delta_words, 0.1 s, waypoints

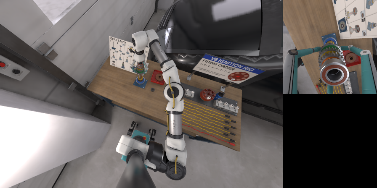R -13 687 484, 0 100 0, 92 0 39, 74, tips 0 -41 198, 40 24 199, -37 23 199. Camera 925, 0 93 36, 100 0 0

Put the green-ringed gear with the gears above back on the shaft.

R down 44 near 1 tipaway 0 close 14t500539489i448467480m549470481
